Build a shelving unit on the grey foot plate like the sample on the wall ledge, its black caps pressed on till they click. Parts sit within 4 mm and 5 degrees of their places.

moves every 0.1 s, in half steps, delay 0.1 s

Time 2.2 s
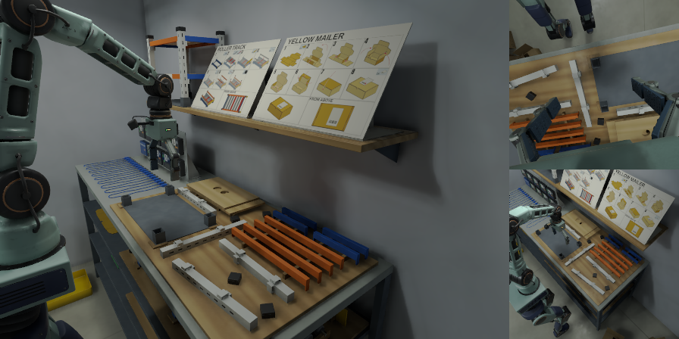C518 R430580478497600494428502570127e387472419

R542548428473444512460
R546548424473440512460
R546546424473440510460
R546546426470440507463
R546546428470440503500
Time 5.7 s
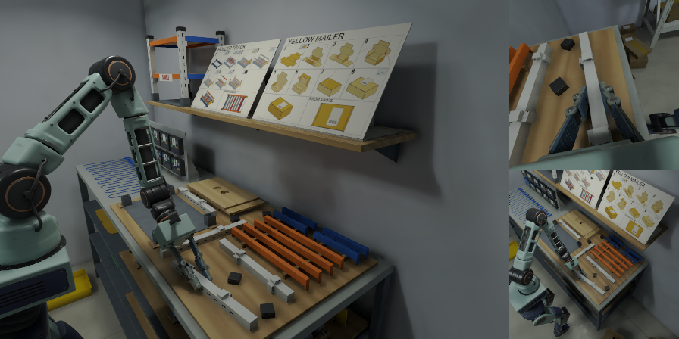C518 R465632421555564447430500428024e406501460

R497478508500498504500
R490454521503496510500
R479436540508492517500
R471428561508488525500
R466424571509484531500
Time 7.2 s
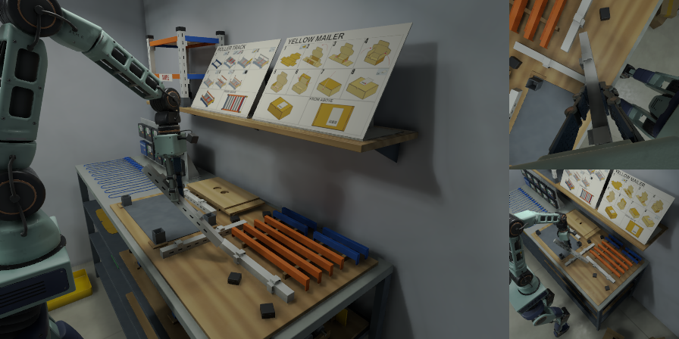C518 R440584465502599487494487401024e391471415

R461446540504456546500
R461446536502454546500
R459450536498454548500
R461454534494456549500
R461462532490456547500
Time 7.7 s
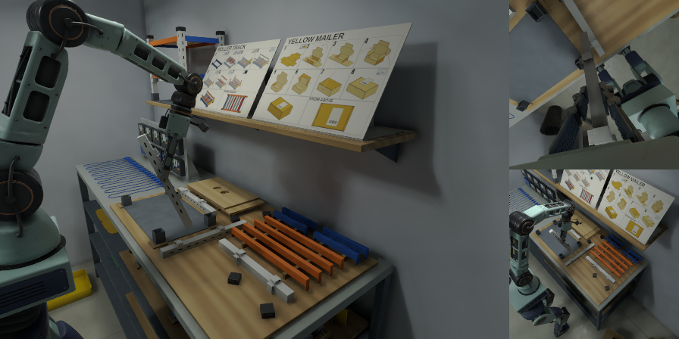C518 R430571474468593482535494407024e400475420

R462480527486458543500
R468502523485464537500
R479526514490480523500
R490540505497492508500
R496530498
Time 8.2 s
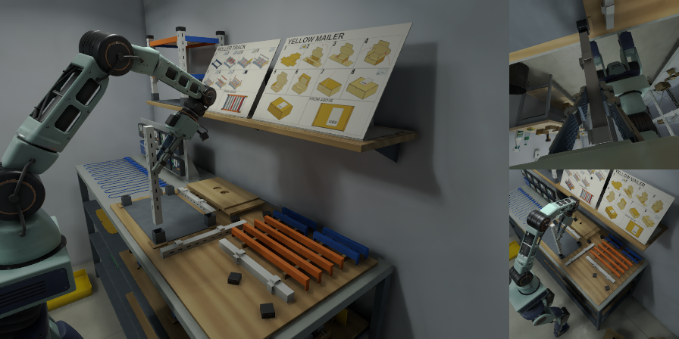C518 R422572480449576459563500422024e416489437

hold
hold
hold
R502500500
R502504500
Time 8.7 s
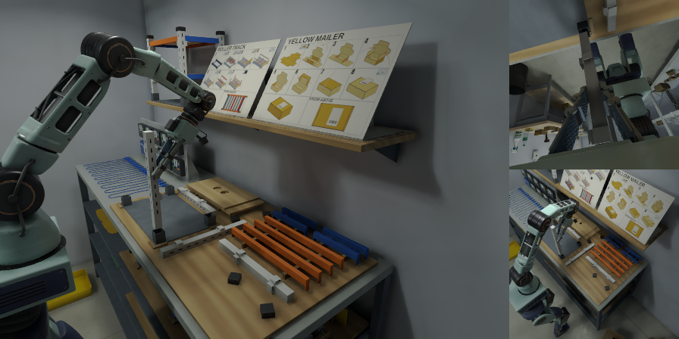C518 R422574480450576460563500422024e416489437

R502508500
R502510498
R500510498500502498500
R500508500e495500506
R500508500
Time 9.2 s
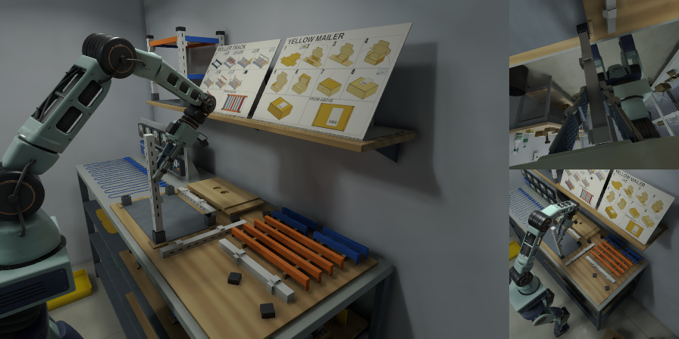C518 R422577479450577460562500422024e416489437

R500510502
R502510500
R502512500500500500500
R500510500
R500508500
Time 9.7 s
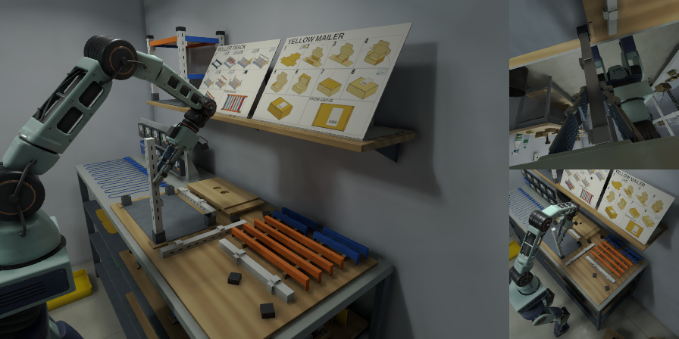C518 R423580480450576460562500422024e417490438

R500510500
R500510500
R500510500
R502510500
R502510500
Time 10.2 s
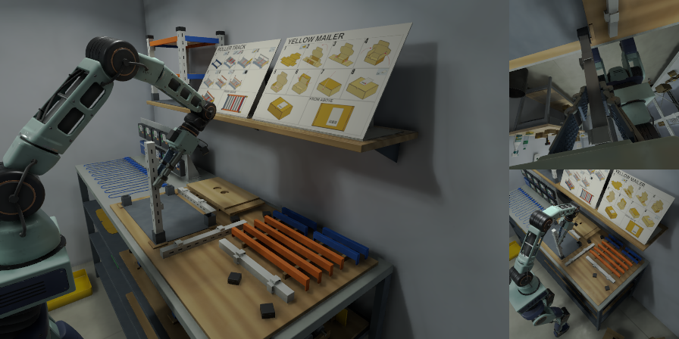C518 R422583479450577460562500422024e418491439

R500510500
R500510500
R500510502
R500510502
R500510500
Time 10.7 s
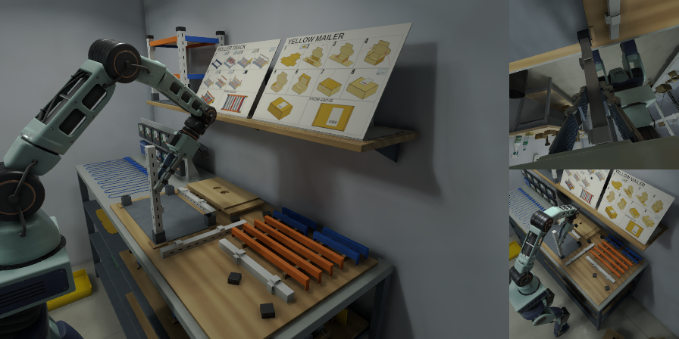C518 R422586480450576460562500422024e419493440

R500508500
R500504500
hold
hold
R500500500
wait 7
R500500500500500500510
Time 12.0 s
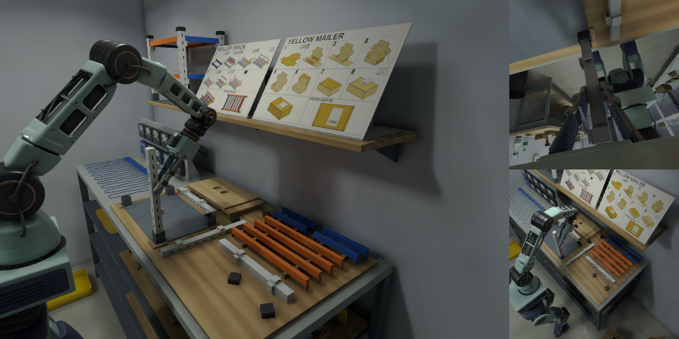C518 R422587479450576460562500422024e419493440

R500500500500500500505
hold
hold
R502496502500500500516
R515480511
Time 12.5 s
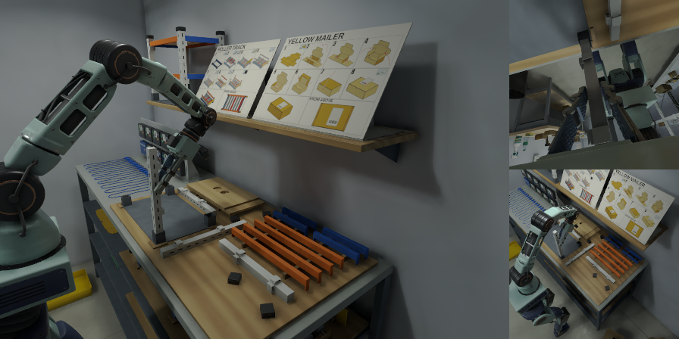C518 R423587480450576460562500422030e419493440

R531466515502504500512
R552474499504524498500
R568490476506544495500
R576510453506556495500
R579526441506562497500
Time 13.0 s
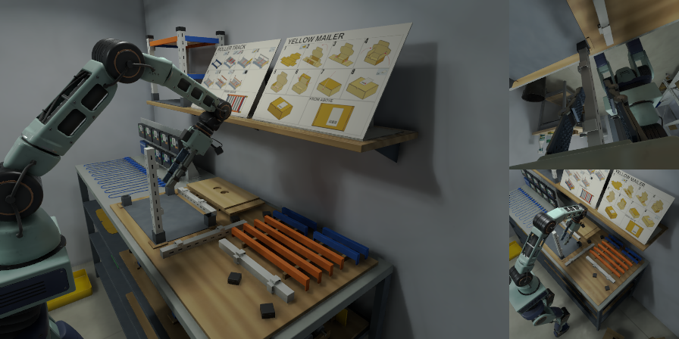C518 R437583476443579478538501407042e424492432

R579540437504562500500
R581548437500558504500
R583550439499554506500
R589552440499550508500e553538465
R593552440501548510500
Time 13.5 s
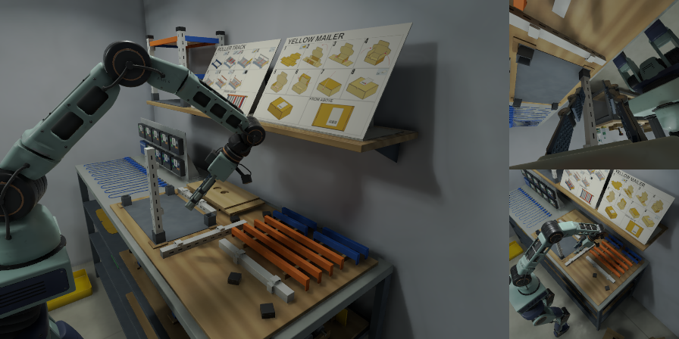C518 R460595460437576512485502401042e436497419

R593552442501546510500
R595550440501546510500
R593548442503546510500
R589546442503546508500
R587544444505544506500
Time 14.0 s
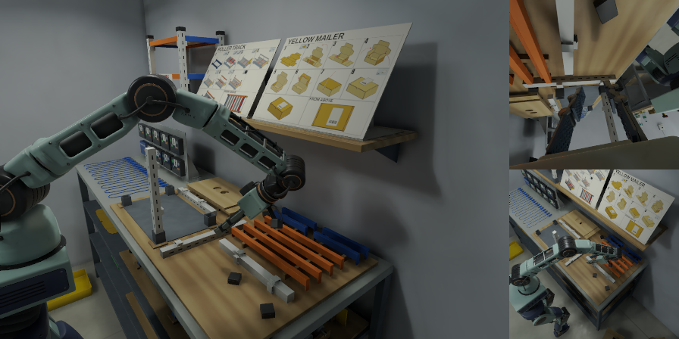C518 R485608444441570540444500417042e452515405

R584538451505538506500
R576534455505534506500
R561528465504528504500
R544520474504522502500
R523508488
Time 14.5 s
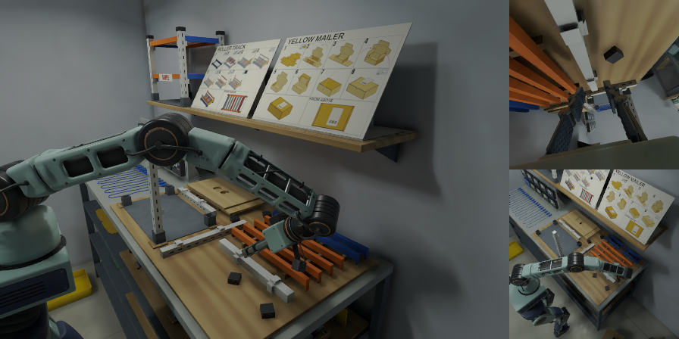C518 R504617432452565559422499437042e460531393

R508502497
hold
hold
hold
hold
R500518502
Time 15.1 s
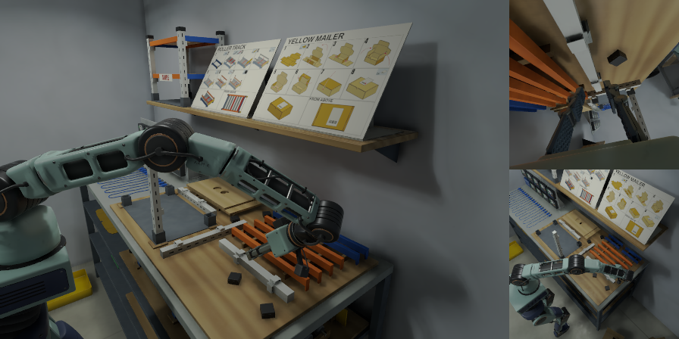C518 R505617432453565560421500438042e460532393

R500538504e507524509
R500546504500500502500
R500546502
R500542500
R500540500
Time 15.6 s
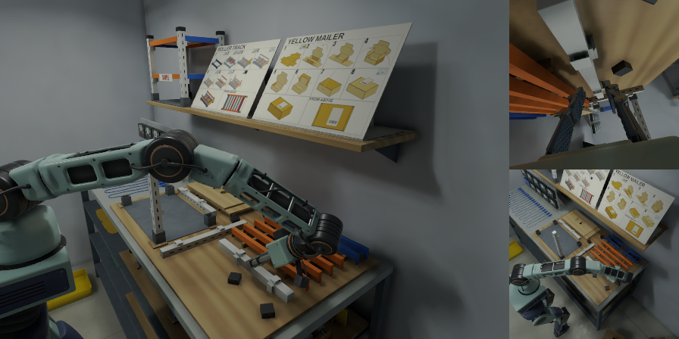C518 R505627433452564560422499438042e462541394

R500524500
hold
hold
R500500500500502500471
hold
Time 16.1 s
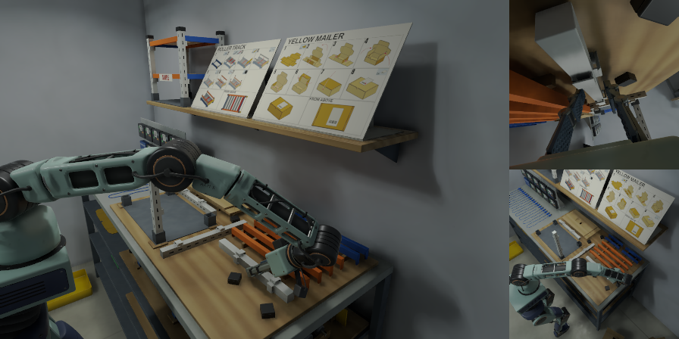C518 R505632433452564560421499438041e462542393

hold
hold
hold
hold
hold
